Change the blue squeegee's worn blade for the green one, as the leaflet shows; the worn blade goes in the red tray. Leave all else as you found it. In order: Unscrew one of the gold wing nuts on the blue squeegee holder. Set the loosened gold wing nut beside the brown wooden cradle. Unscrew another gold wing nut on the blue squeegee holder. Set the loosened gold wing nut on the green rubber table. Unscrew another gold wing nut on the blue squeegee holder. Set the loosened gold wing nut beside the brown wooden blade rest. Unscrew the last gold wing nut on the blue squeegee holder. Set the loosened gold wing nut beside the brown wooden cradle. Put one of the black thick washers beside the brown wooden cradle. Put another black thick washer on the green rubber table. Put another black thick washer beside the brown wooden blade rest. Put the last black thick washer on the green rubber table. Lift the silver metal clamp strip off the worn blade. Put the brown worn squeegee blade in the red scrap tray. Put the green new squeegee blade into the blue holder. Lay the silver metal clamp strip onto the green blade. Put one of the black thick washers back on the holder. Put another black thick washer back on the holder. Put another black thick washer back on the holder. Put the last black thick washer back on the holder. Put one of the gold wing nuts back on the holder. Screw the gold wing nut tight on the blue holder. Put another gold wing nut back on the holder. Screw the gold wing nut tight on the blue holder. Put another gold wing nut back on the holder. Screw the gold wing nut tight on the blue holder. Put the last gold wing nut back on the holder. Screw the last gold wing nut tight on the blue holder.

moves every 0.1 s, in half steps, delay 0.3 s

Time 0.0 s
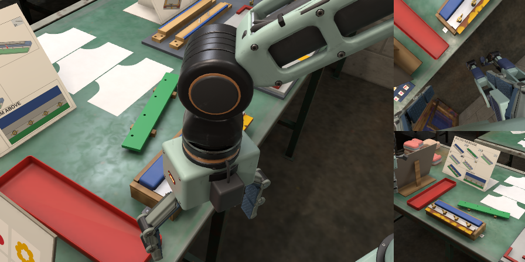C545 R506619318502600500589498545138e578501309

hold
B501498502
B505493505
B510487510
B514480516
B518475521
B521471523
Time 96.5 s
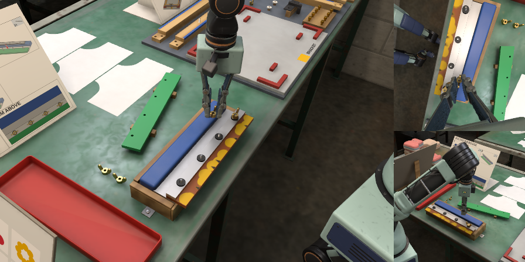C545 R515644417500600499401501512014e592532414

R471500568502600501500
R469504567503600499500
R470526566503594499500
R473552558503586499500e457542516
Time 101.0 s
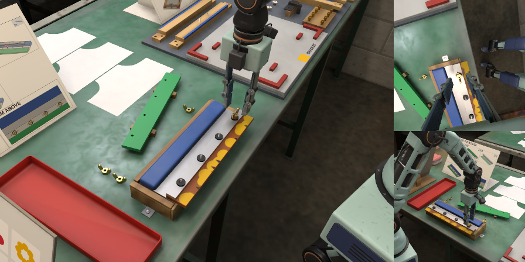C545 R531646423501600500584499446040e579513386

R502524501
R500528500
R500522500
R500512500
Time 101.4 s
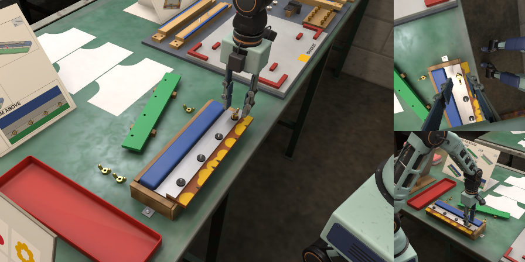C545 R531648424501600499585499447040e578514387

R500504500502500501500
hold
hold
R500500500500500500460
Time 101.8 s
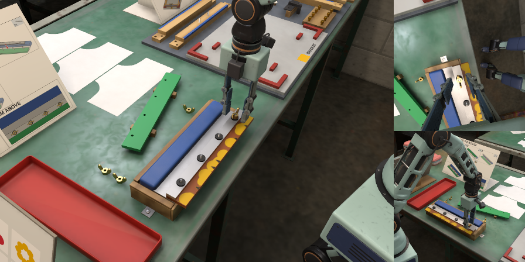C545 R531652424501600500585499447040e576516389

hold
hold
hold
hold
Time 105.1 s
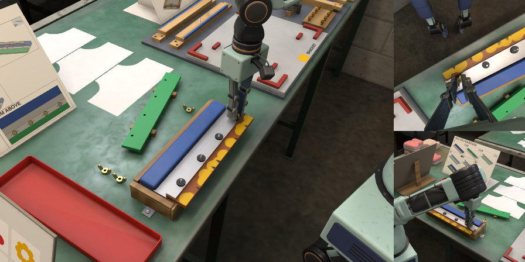C545 R531652423500600500435500424016e609542422

R499500497500612500500
R501500498501616498500
R500500500501618498500e473464475
R500500500500618500500
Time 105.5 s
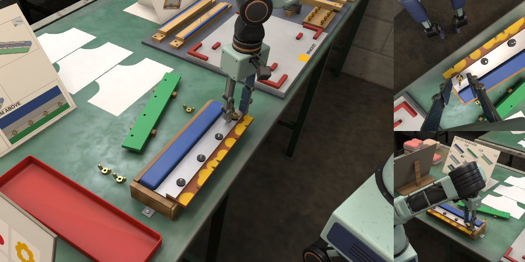C545 R531652424500600500415500448044e607539420

R502500501500616500500
R500498500501616498500
R498498499501616498500e469472471
R500500500501618498500
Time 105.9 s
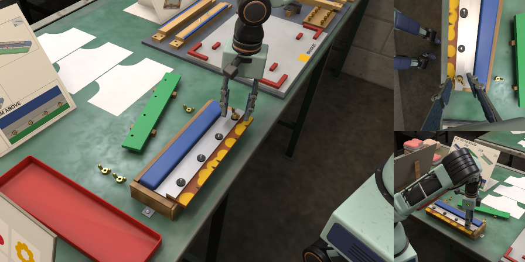C545 R531652424500600500406500533044e602531414

R500500500500618500500
R498500499500614500500
R500500500501616498500e472482472
R500500500501616498500
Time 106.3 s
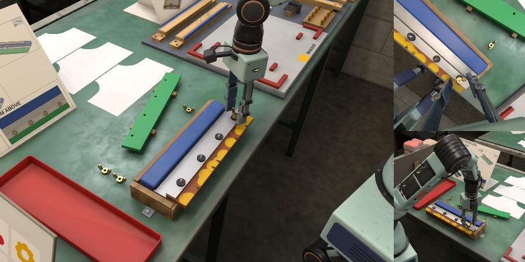C545 R531652424501600500467500594044e595524407

R500500500500616500500
R500500500500618500500
R500500500501616498500
R500500500501614498500e473490476
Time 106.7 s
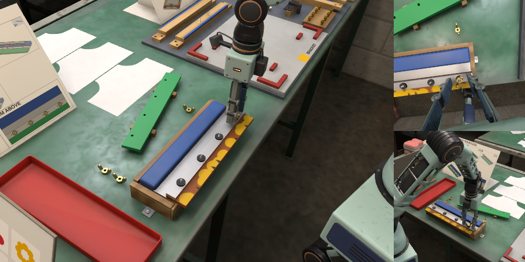C545 R531652424500600500551500586044e588520401

R500500500501616498500
R502500501500616500500
R498498499500616500500
R501500498501616498500
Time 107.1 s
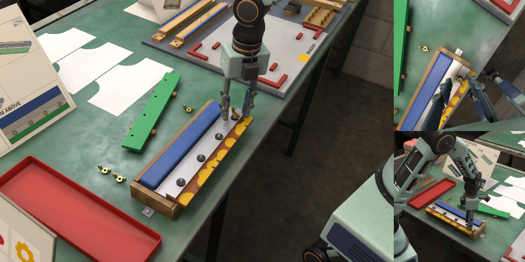C545 R531652424500600500599500514044e582517394

R500500500501616498500e476496478
R500500500501614498500
R500500500501616498500
R500500500501612498460
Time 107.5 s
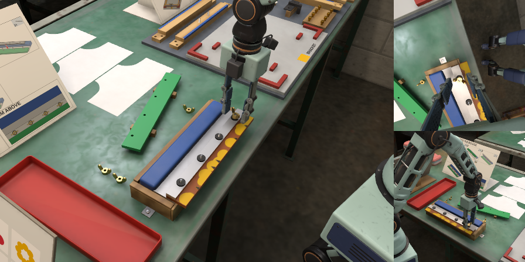C545 R531652424500600500572500431044e575515388

R500500500503604499460
R500500500502584501460e486498486
R500500500500550500466
hold
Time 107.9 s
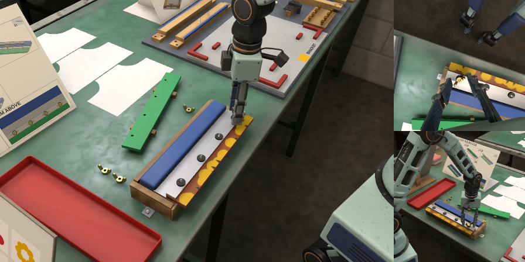C545 R531652424500600499504499400044e570515383

hold
hold
hold
R500500500500452500500
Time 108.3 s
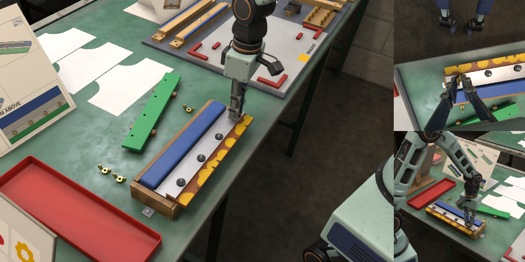C545 R531652424500600500455500411014e568515382

R500500500500402500500
R500500500500386500500
R500500500499386502500e529502524
R502500501499384502500
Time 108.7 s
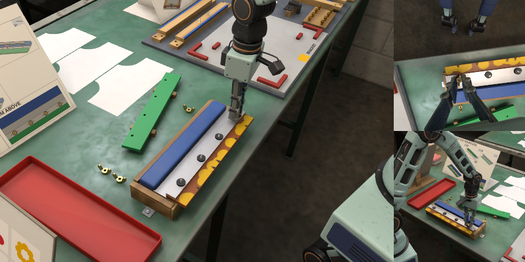C545 R531652423500600500468500405014e569515382

R502500501499384502500
R501500503499384502500
R501500503499384502500e530506529
R499500502499384502500
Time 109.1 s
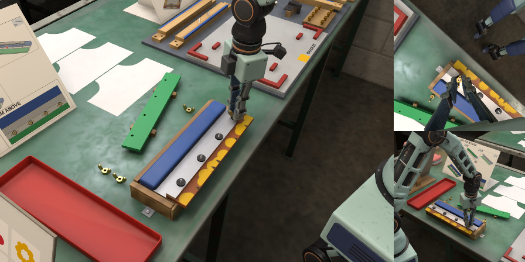C545 R531652423501600500552500414014e574515387

R499500502499386502500
R499500502499386502500
R499500502500384500500e533514530
R499500502500384500500
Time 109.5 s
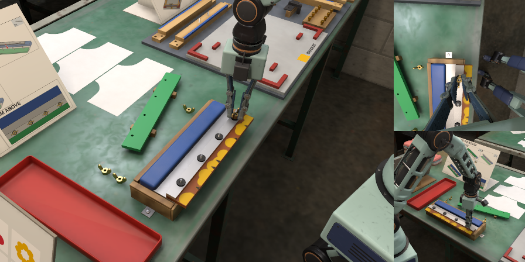C545 R531652423500600500597500475014e580516392

R499500502497384501500
R499500502497386501500
R499500502499384502500
R499500502499384502500e534520533
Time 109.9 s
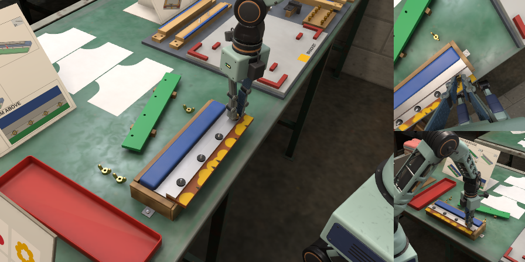C545 R531652423501600500574499567014e586519398

R499498502499384502500
R499498502499384502500
R499498502499384502500e536530535
R499498502499384502500
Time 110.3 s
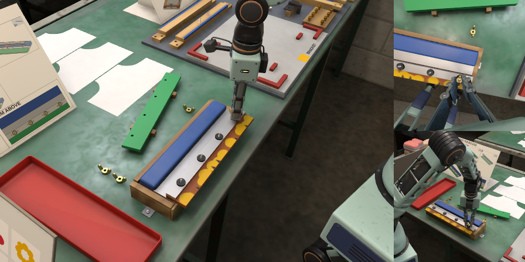C545 R531652423501600500497500600014e592522405

R500498500497386501500
R500498500497386501500
R500498500499384502500e531538529
R502498501499384502500
